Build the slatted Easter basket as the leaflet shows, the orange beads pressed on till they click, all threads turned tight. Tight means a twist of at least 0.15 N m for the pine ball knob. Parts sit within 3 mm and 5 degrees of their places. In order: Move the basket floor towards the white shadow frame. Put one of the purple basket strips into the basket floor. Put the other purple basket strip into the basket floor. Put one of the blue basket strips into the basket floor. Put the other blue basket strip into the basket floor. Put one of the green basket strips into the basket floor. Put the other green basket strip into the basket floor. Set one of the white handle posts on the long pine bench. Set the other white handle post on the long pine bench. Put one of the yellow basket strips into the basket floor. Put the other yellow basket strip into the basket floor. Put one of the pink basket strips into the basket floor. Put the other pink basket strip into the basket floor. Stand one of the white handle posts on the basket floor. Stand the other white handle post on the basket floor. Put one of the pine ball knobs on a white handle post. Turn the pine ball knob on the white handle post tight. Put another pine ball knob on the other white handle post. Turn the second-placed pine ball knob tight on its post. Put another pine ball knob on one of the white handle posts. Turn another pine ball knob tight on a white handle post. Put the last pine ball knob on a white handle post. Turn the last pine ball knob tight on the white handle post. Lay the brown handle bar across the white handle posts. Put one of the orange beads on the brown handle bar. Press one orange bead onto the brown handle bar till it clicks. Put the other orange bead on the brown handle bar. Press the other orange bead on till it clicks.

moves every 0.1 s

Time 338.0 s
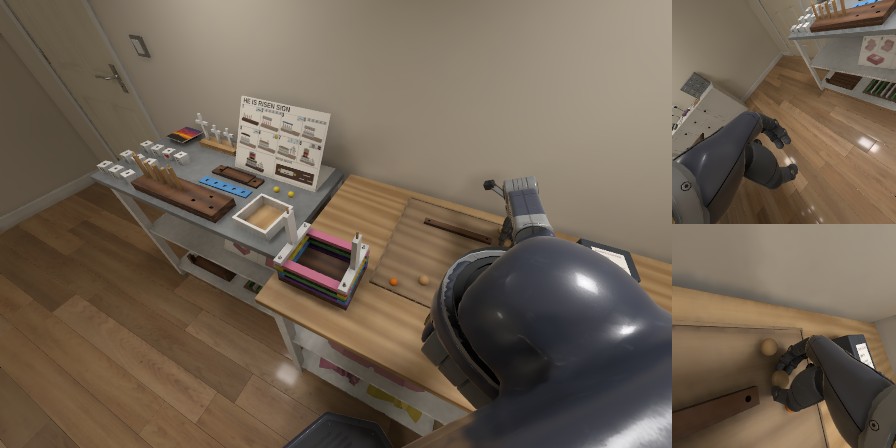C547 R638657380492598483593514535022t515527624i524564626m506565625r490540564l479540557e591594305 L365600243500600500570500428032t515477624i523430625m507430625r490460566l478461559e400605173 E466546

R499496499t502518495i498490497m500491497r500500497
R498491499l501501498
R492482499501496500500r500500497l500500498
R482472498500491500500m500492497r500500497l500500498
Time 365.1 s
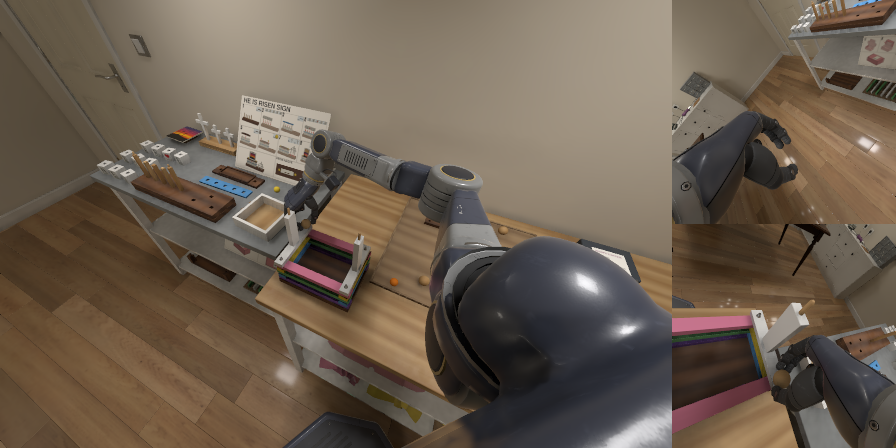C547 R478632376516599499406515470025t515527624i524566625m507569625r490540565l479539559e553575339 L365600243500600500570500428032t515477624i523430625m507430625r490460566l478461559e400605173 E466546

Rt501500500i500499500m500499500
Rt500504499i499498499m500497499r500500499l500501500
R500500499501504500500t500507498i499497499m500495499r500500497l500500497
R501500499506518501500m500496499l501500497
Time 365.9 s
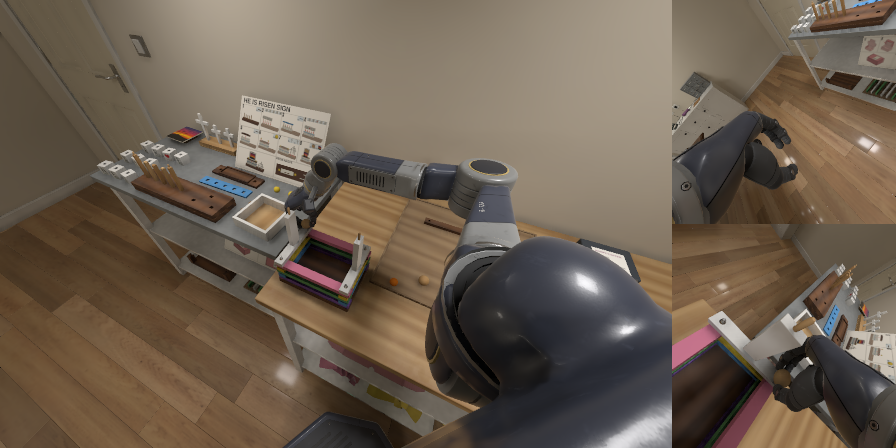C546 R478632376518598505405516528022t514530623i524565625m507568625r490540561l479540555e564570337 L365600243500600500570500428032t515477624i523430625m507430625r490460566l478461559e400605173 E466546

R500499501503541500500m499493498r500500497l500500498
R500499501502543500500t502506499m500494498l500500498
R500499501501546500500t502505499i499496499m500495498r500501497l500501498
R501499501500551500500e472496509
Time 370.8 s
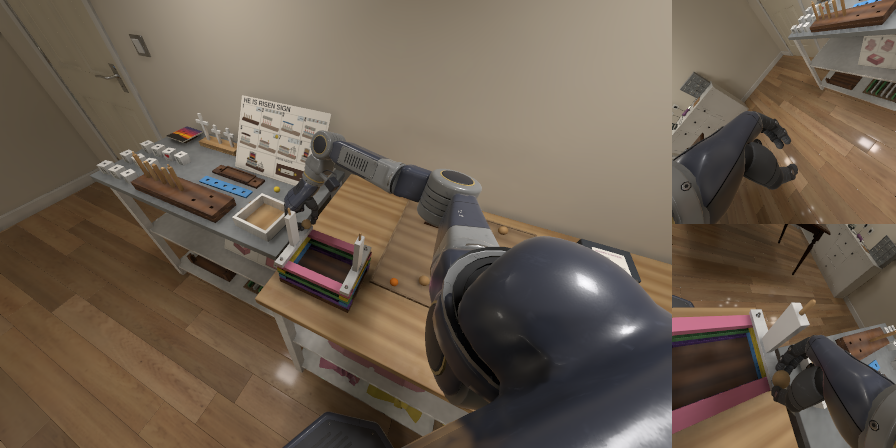C547 R478632376516599500406515471022t515527624i524563625m506566625r490540564l479539558e553577338 L365600243500600500570500428032t515477624i523430625m507430625r490460566l478461559e400605173 E466546

R502500499511533500500i499495499m500494498r500500497l501500497
R501499498512541501500r500500497
R500499498509541501500t502510498l501501498
R500499499506541500500r500500497l500500498
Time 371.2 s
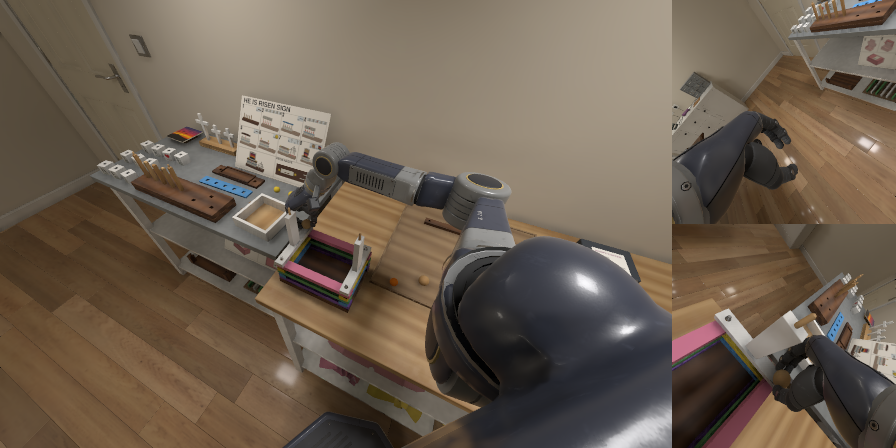C546 R478632376517598505403516520022t514529624i524564625m506567626r490540561l479539556e564576335 L365600243500600500570500428032t515477624i523430625m507430625r490460566l478461559e400605173 E466546

R500499500503543499500
R500499501502544499500t503509498m500492497r500500497l500500498
R500499501501547499500
R501499501501551500500
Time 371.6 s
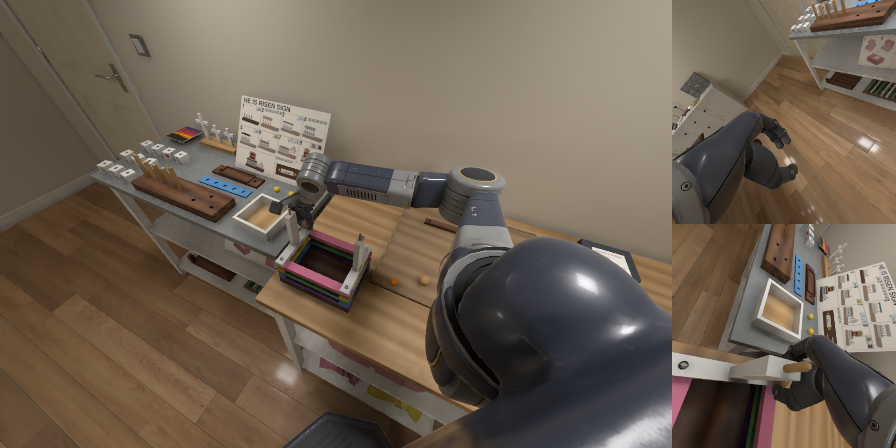C547 R478632376519598496443515581022t515529624i524564625m506567626r491540558l479540553e560574337 L365600243500600500570500428032t515477624i523430625m507430625r490460566l478461559e400605173 E466546

R501500501500554500500r499501499l500501499e465503509
R501500501500555499500
R501499501500554498500e455501507
R502499501500554498500r500501499l500501499
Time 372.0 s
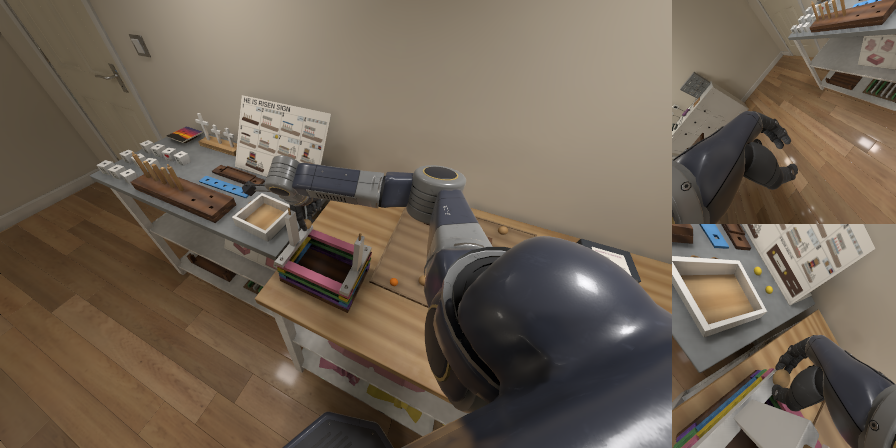C547 R477632376509598483519514597022t515529624i524564625m507567626r490541557l479541552e544576340 L365600243500600500570500428032t515477624i523430625m507430625r490460566l478461559e400605173 E466546

R502499500500555499500
R502499500499555499500e459505498
R502500499499542499500r500502499
R501500498500520499500
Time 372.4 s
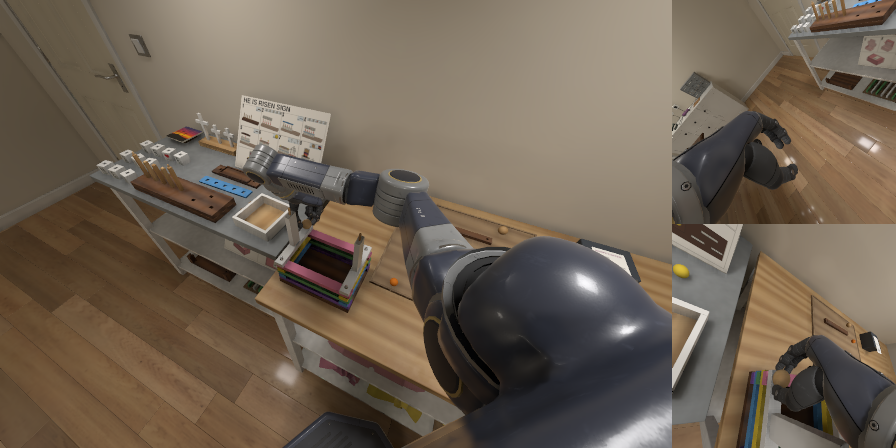C547 R478632377496598481581514558022t515529624i524563625m507566626r490542556l478541551e530578340 L365600243500600500570500428032t515477624i523430625m507430625r490460566l478461559e400605173 E466546

R500499498
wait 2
Rt501505499i499497499m500496498
Rt499500500i500499500m500499500
R501499498499499500500t500498500i500501500m500501500
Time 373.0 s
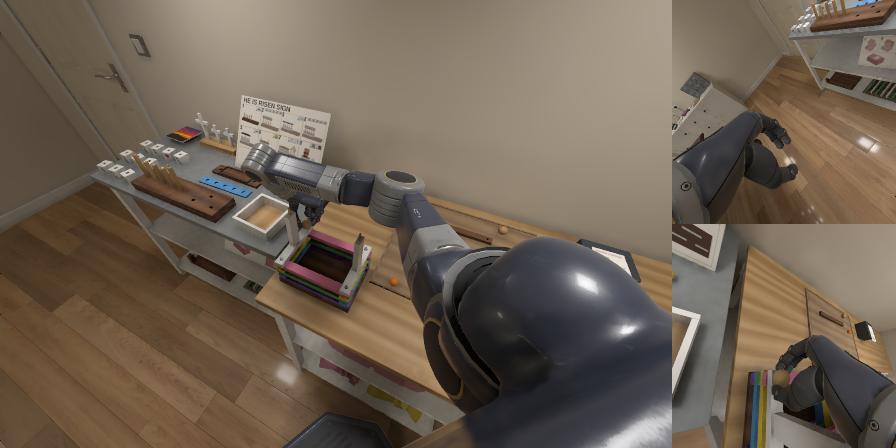C547 R477632377496598481583514554023t515528624i524564626m507567626r490543556l478541551e528578340 L365600243500600500570500428032t515477624i523430625m507430625r490460566l478461559e400605173 E466546

R501500498499495500500t500497500i500503500m500502500
R500500499500476500500t500497500m500503500e514496502
R500499498501455500500t500498500i500502500
R501499498500445500500e538495501
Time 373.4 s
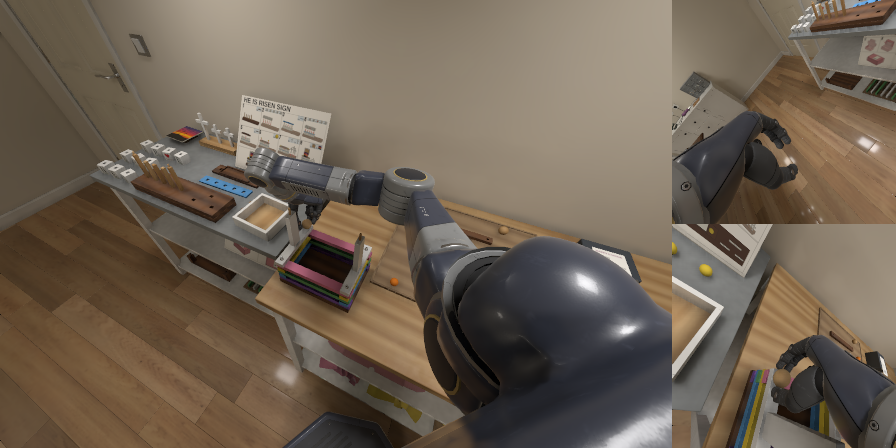C547 R477632377503598481558514580029t515525624i524568626m507571626r490543556l478541551e536577341 L365600243500600500570500428032t515477624i523430625m507430625r490460566l478461559e400605173 E466546

R501500497500442500500
R500499497500442501500e544494496
R500500497500442501500i500501500m500499499r500499502l501498503
R501499498500443501500r500498506l501498505e539498491
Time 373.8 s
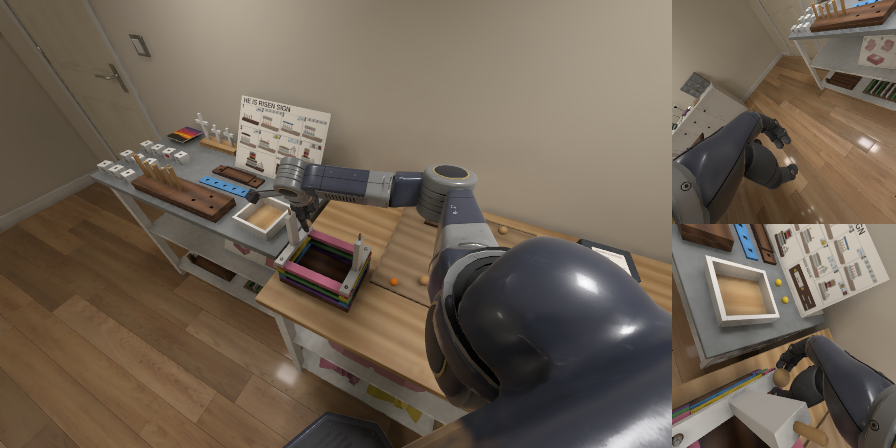C547 R477632376517598490475514596030t515525624i524568626m507571626r490543556l478541552e553575339 L365600243500600500570500428032t515477624i523430625m507430625r490460566l478461559e400605173 E466546

R501499497499445501500e534494491
R502499498500450501500l500500503e524493493
R502499499500455501500r500500502
R502499499498458501500m500499500
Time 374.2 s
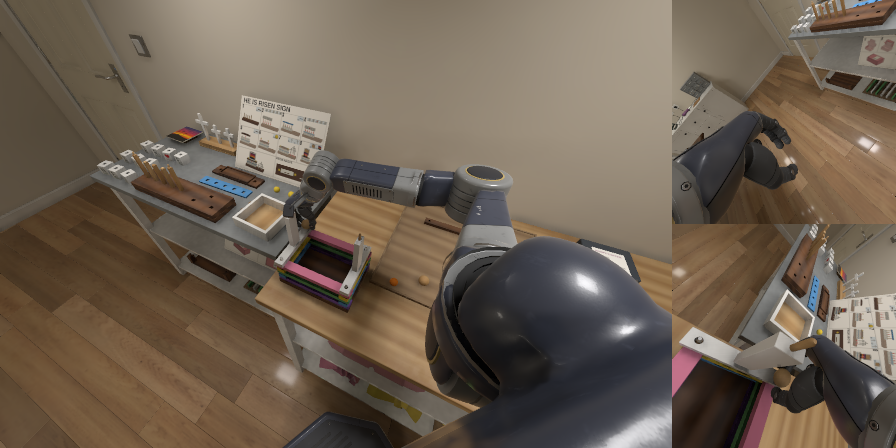C547 R478633375520598502420515558030t515525624i524569626m507570625r490541562l479539556e564573336 L365600243500600500570500428032t515477624i523430625m507430625r490460566l478461559e400605173 E466546

R501499500495459501500
R501499501492461501500
R500499500492467501500r500499501l500500501
R500499499496482501500r500500502
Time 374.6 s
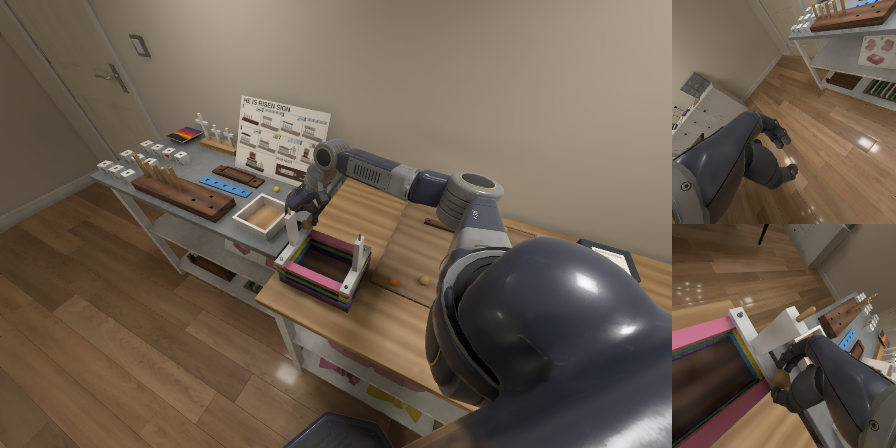C547 R478632376516599504401516496029t515525624i524569626m507569625r490541563l478540557e560577336 L365600243500600500570500428032t515477624i523430625m507430625r490460566l478461559e400605173 E466546

Rl500500502
Rr500500502
R501499499500500500500
R501500500
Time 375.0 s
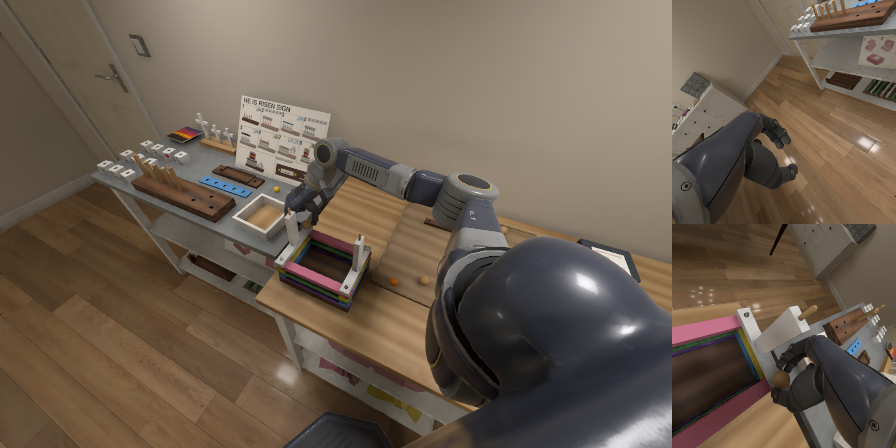C547 R478632376515599504402515491030t515525624i524569626m507569625r490541565l478540559e560578337 L365600243500600500570500428032t515477624i523430625m507430625r490460566l478461559e400605173 E466546

hold
Rt500504500i500493500m500495500l501499501e500496501
R502499500500500499500
Rt500499500i499493500m500494500
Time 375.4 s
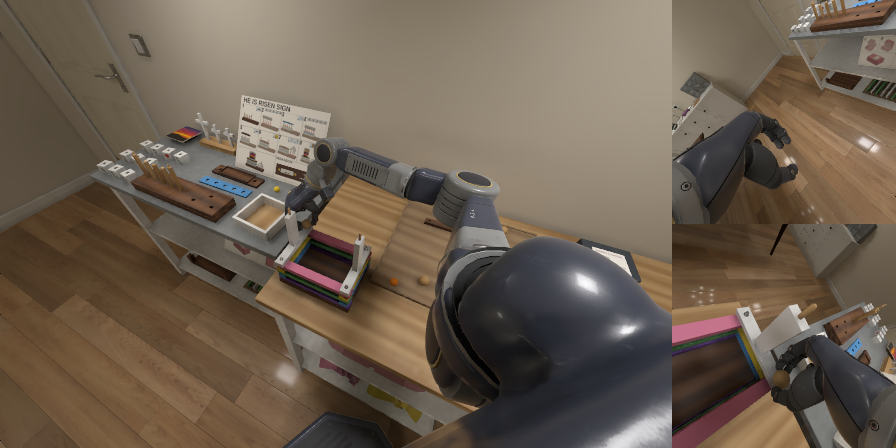C547 R478632376515599504402516491025t515526624i524565626m507567626r490541566l479539560e560576337 L365600243500600500570500428032t515477624i523430625m507430625r490460566l478461559e400605173 E466546

Rt500501500i499497499m500498499
Rt501506498i499496498m500496498r500500499l500501499
R502500500500501500500t501512498i499495498m499496498r500500497l500500497
R502499500502507500500t501512497i499494498m499494498l501500497
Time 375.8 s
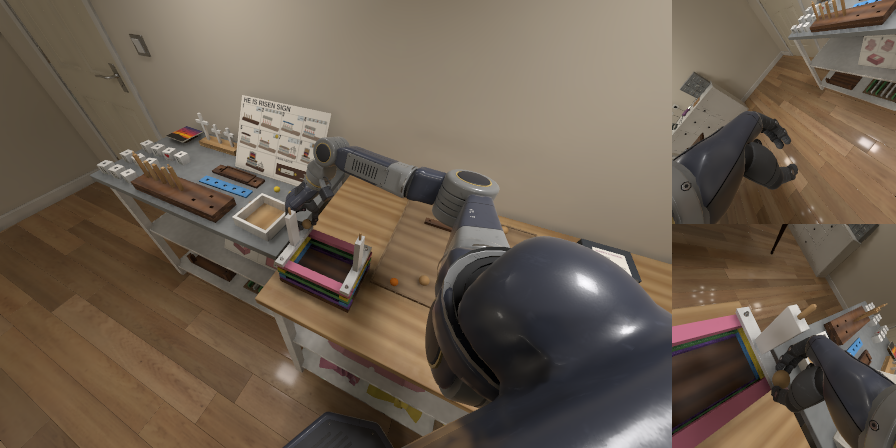C547 R478632376516599503402516491023t515527624i524564626m507566625r490541565l479539559e560576337 L365600243500600500570500428032t515477624i523430625m507430625r490460566l478461559e400605173 E466546

R501499499506522500500r500500497l501500497
R501499499508534500500i499493498r500500497l501501497
R501499499507539500500
R500499500504542500500r500500497l500500498
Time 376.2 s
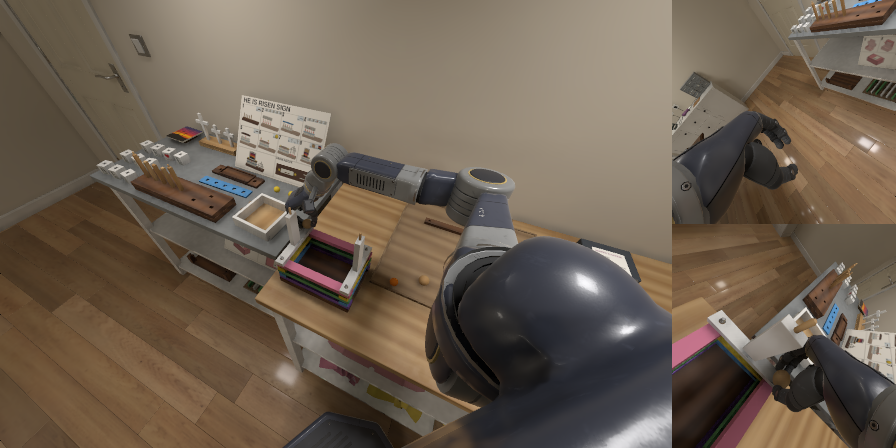C547 R478632376519598505408516536022t514528624i524564625m506566626r491540561l479540555e565573336 L365600243500600500570500428032t515477624i523430625m507430625r490460566l478461559e400605173 E466546

R499499500501543500500m500493497l500500498
R499499500500547500500r499501497l500500498
R500499501500551500500
R500499501501554500500
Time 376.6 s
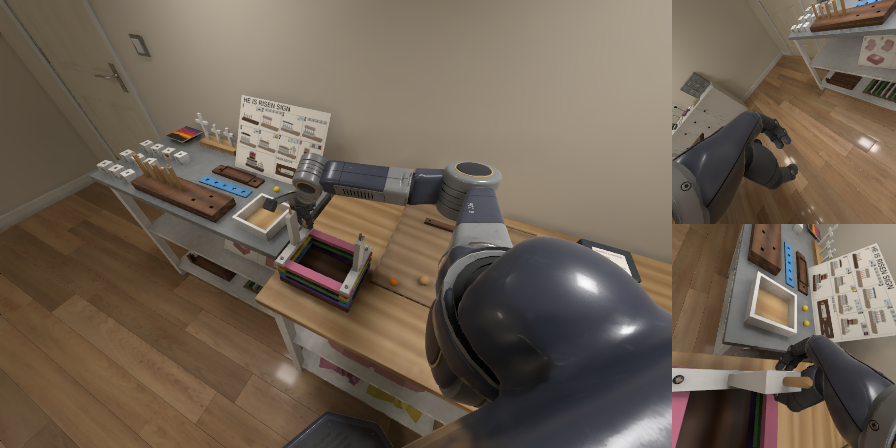C547 R478632376518598493453515587022t514528624i524564625m506566626r490541558l479540553e558572338 L365600243500600500570500428032t515477624i523430625m507430625r490460566l478461559e400605173 E466546

R501499501500557500500t503509498r500501498l500501499e460502509
R501499501500558499500
R501499500500559499500e455505504
R501499499500559499500r500502499l500501499
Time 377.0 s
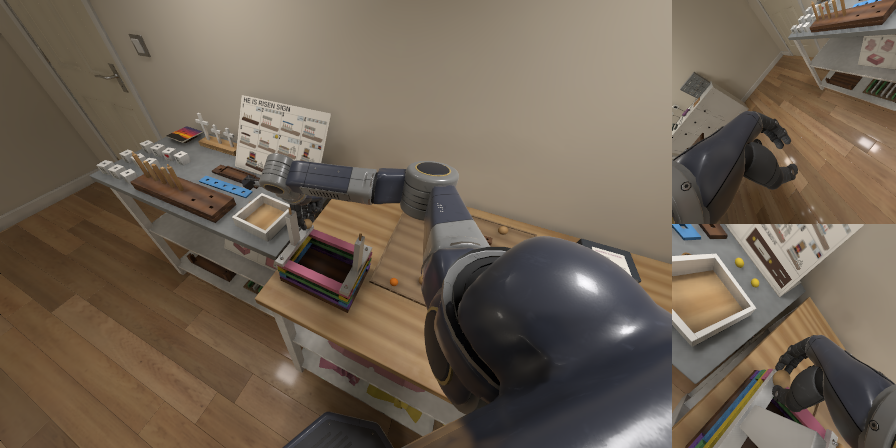C547 R478632377506598482537514592022t514528624i524563625m506566626r490542556l478541551e541574341 L365600243500600500570500428032t515477624i523430625m507430625r490460566l478461559e400605173 E466546

R501500499499558499500e456504499
R501500498499543499500
R500499498499519500500
R501499498499505500500
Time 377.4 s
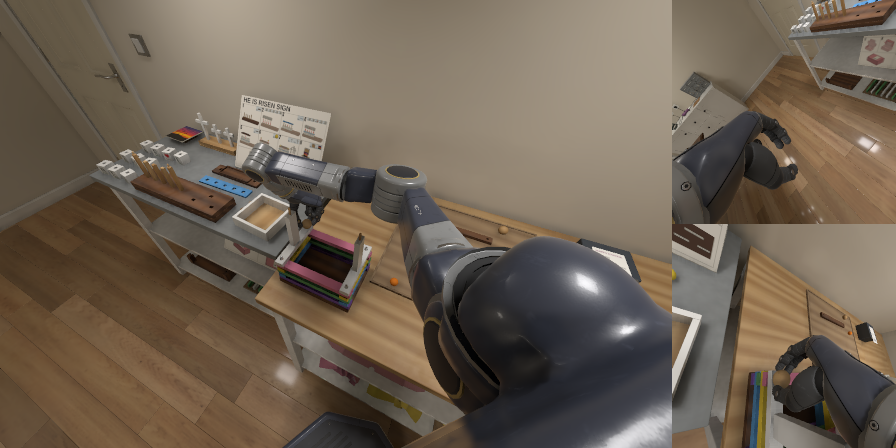C547 R478632377495598481583514554022t514528624i524563625m506566625r490543556l478542551e529576340 L365600243500600500570500428032t515477624i523430625m507430625r490460566l478461559e400605173 E466546

hold
hold
Rt501504499i499497499m500497499
R500499498500499500500t499500500i500501500m500501500
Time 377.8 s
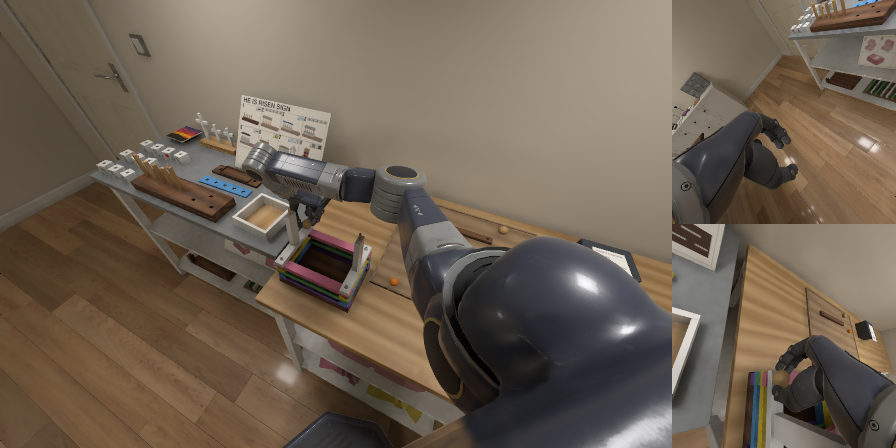C547 R478632377495598481583515554023t514528624i524564625m506567626r490543556l478542551e529576340 L365600243500600500570500428032t515477624i523430625m507430625r490460566l478461559e400605173 E466546

Rt500498500i500502500m500502500
R501500498500499500500t500497500i500502500m500502500
R501500499500487500500t500497500
R501499499500467500500t500499500m500501500
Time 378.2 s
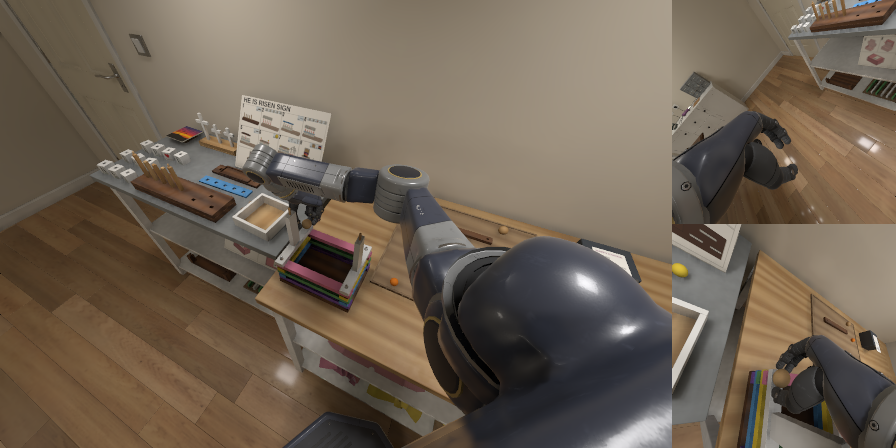C547 R478632377498598480573515566028t514525624i524567626m506569626r490543556l478542551e531576341 L365600243500600500570500428032t515477624i523430625m507430625r490460566l478461559e400605173 E466546

R501499498500454500500e529495502
R500499498500451501500
R500500498500451501500e534493499
R501500498500450500500i500502500r500499502l500499501
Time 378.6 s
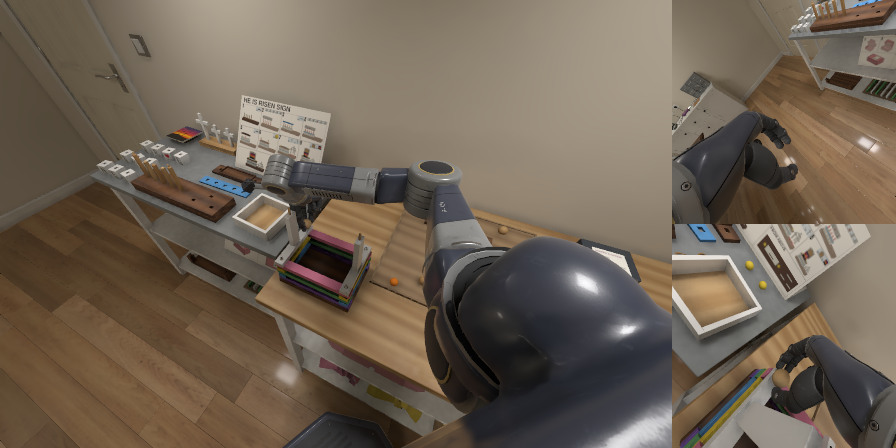C547 R478632376512598484509515599028t514525624i524567626m506570626r490543556l478542551e545573341 L365600243500600500570500428032t515477624i523430625m507430625r490460566l478461559e400605173 E466546

R501499497500450500500
R501499497500450501500e535500492
R501500497500451501500r500500501l501500501
R502499498500452501500r500500502l501500501e525500492
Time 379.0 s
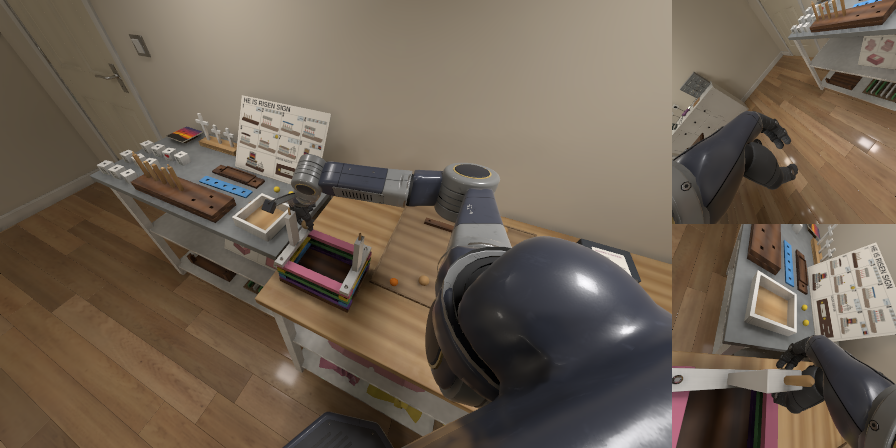C547 R478632376520598496439515577029t514525624i524569626m506570626r490542558l478541552e559573338 L365600243500600500570500428032t515477624i523430625m507430625r490460566l478461559e400605173 E466546

R501499498499453501500r500498503l500500503e519495494
R502499499498456501500t501499500m500499499r500498503
R502499499496458502500r500499503l500500503
R501500500493459502500
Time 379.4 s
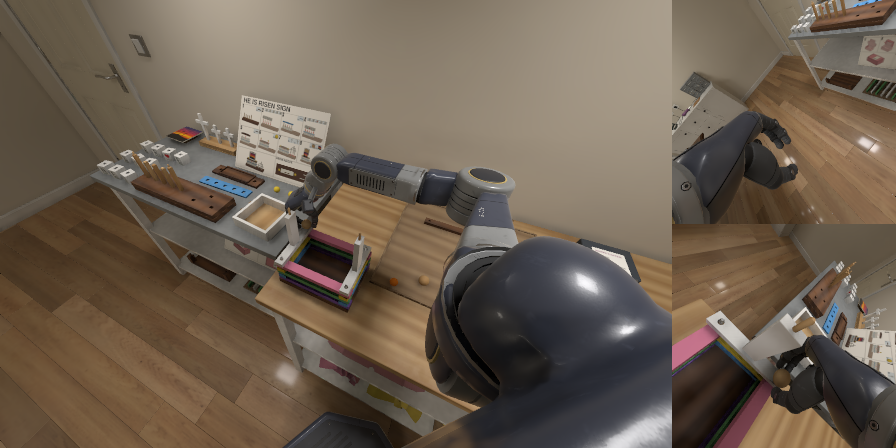C547 R478632376517598505404516522030t515525624i524569626m506569625r490541562l478541555e565574336 L365600243500600500570500428032t515477624i523430625m507430625r490460566l478461559e400605173 E466546

R501499501491461501500e480508506
R500499500493473501500l500499501
R500499500497488501500r500500501
R501499499499497500500r500500502l501499502
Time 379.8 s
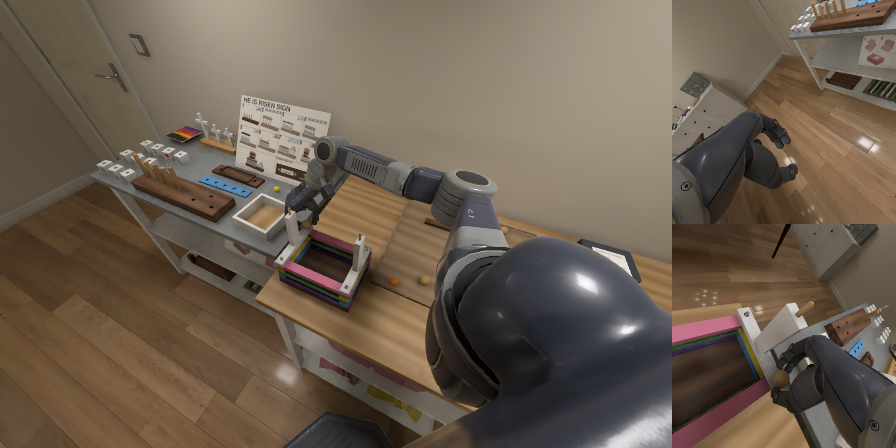C547 R478632376515599502402515489030t515524624i524569626m506569625r490541563l478540557e559576337 L365600243500600500570500428032t515477624i523430625m507430625r490460566l478461559e400605173 E466546

hold
Ri499497500m500499501r500499503l501500503
R501500499t500504501i499494500m500496501l500500502
R501500499500501499500m500495500
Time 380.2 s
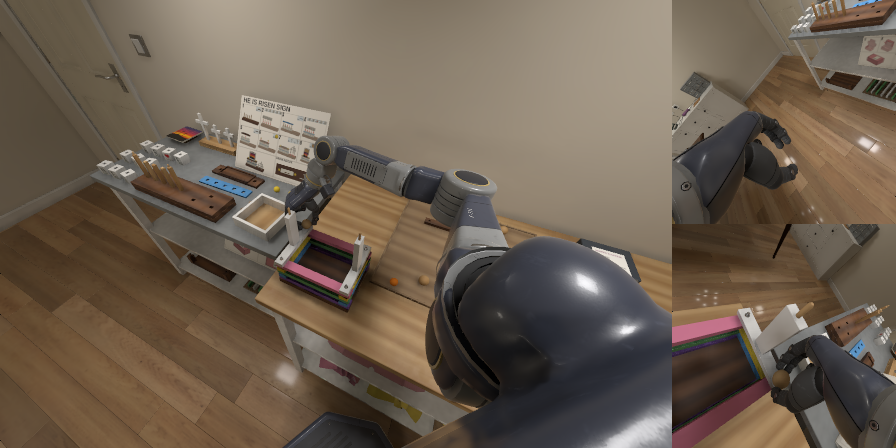C547 R478632376515599501402515489026t515526624i524565626m506568626r490540566l479539559e559576337 L365600243500600500570500428032t515477624i523430625m507430625r490460566l478461559e400605173 E466546

R502499499t500504500i500494499m500499499
R502499499501501500500t500502499i500498499m500498499
Rt501506498i500497499m500495498r500500499l500500499
R502499499500501500500t501509498i499496499m500493498r500500497l500500497
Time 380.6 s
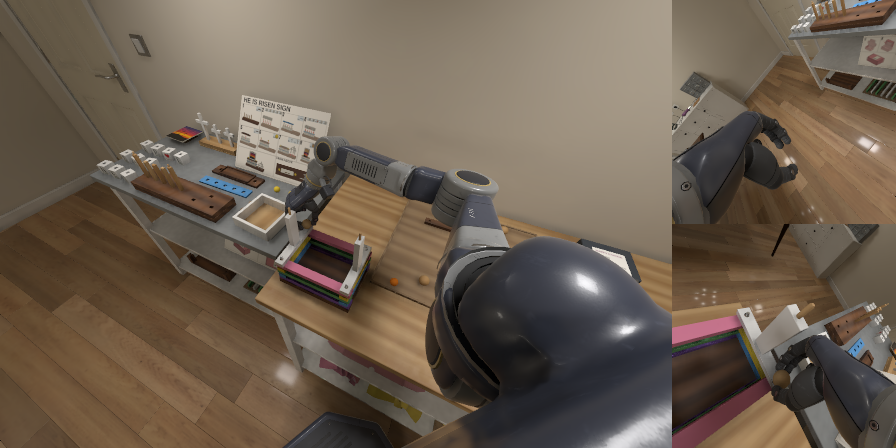C547 R478632376516599502402516490023t515528624i524564625m506568626r490540565l478539559e559576337 L365600243500600500570500428032t515477624i523430625m507430625r490460566l478461559e400605173 E466546

R501499499503512500500i499495499l501500497
R501499499508528500500i499495499m500493498r500500497e519490495
R501499498510538500500t501509498r500500497l501501498e516490496
R501499499507541499500t501510497i499494498m500492497l501500498
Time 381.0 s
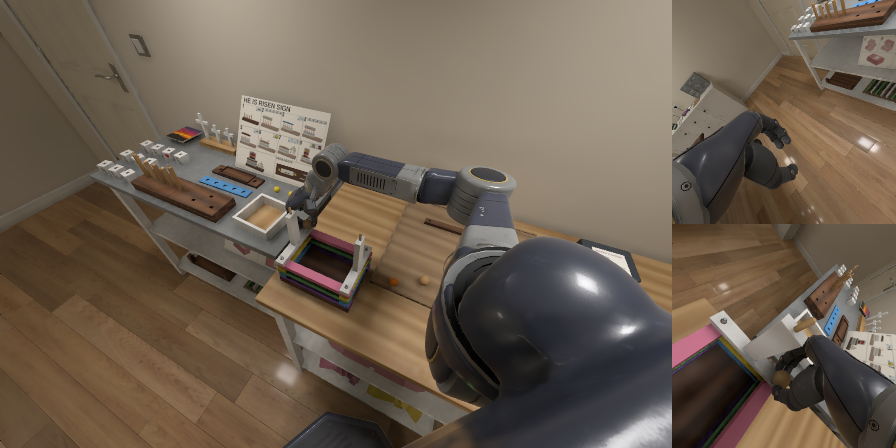C547 R478632376518598505407516534022t514528624i524563625m506568626r491540561l479540556e565573336 L365600243500600500570500428032t515477624i523430625m507430625r490460566l478461559e400605173 E466546

R499499499503543500500t502511497r500500497l500500498
R499499500502545500500r500500497l500500498
R499499500501547500500l500500498
R499499500500549499500e470498510
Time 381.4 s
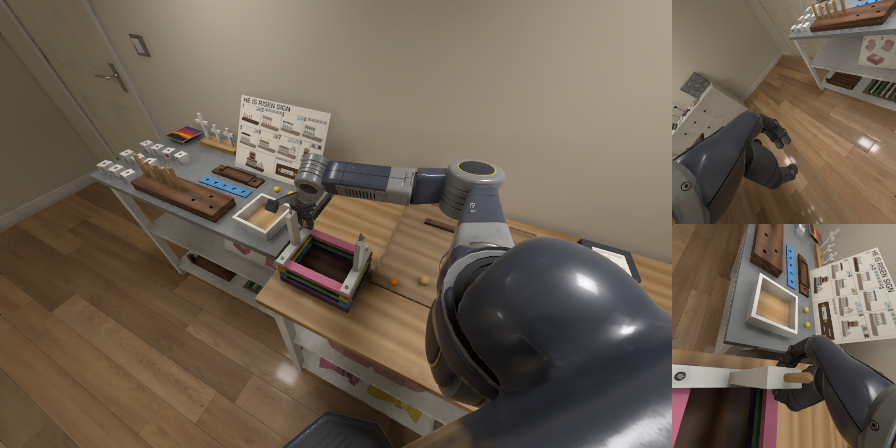C547 R478632376518598495443515581022t514529624i524563625m506568626r491540559l479540553e561571337 L365600243500600500570500428032t515477624i523430625m507430625r490460566l478461559e400605173 E466546

R500499500500550499500r499501498l500501498
R500499500500550499500e463501508
R501499500500551499500
R501499500500551499500t503510498r500502499l500501499e460504504
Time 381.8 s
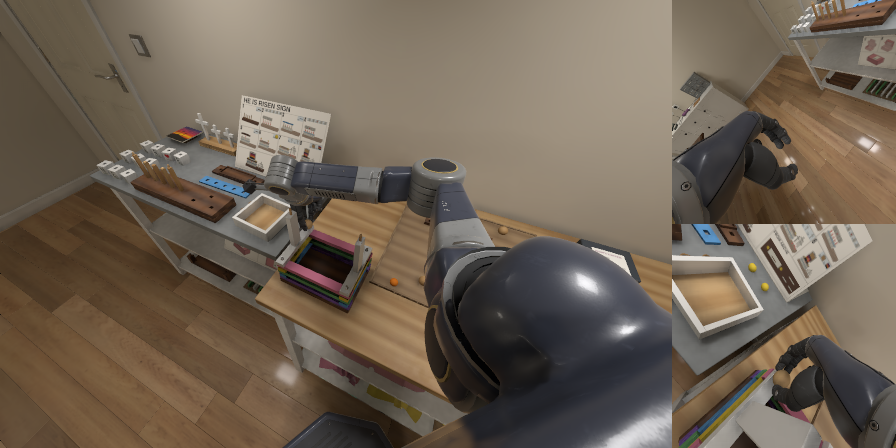C547 R478633377509598483524515596022t515529624i524563625m506568626r490541557l478541552e546572341 L365600243500600500570500428032t515477624i523430625m507430625r490460566l478461559e400605173 E466546

R501499499500550499500
R501499499500550499500
R502499499499548499500e465505498
R501499498499531499500
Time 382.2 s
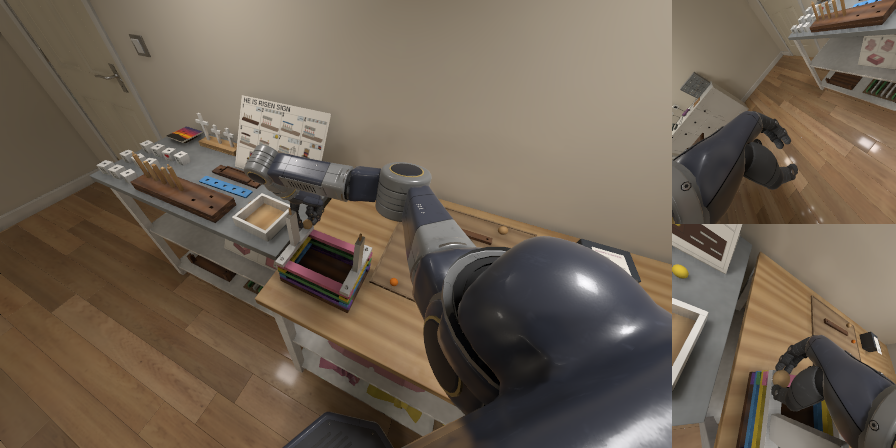C547 R478632377496598481581514557022t515529624i524563625m506567626r490542556l478542551e531575341 L365600243500600500570500428032t515477624i523430625m507430625r490460566l478461559e400605173 E466546

R500499497499512500500
hold
hold
Rt500508498i499495499m500493498r500501500
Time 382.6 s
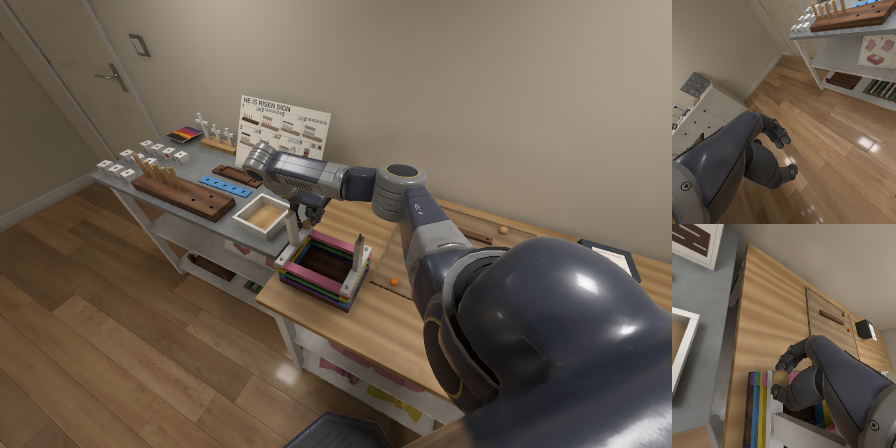C547 R478632377495598481583515553022t516528624i524563625m506567626r490542556l478542551e529575340 L365600243500600500570500428032t515477624i523430625m507430625r490460566l478461559e400605173 E466546

R501499498500499499500t500503499i500498499m500498499
Rt500499500i500501500m500501500r500499500
R501499498500496500500t500498500i500502500m500502500r500499500
R501499498500479501500t500497500i500503500m500503500
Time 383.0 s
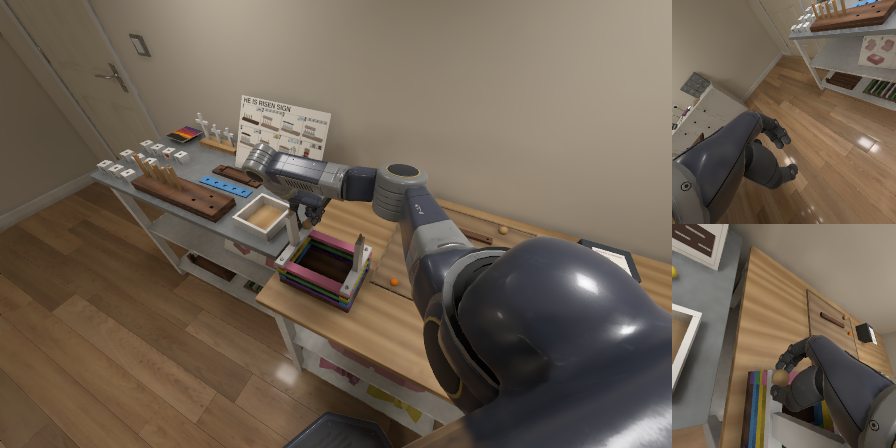C547 R478632376496598481582514556025t517527624i525566625m507569626r490542556l478542551e530575341 L365600243500600500570500428032t515477624i523430625m507430625r490460566l478461559e400605173 E466546

R501500498500461500500e525494502
R501500498500452500500m500501500
R500499498500450501500m500499500e534493500
R500499498500451501500
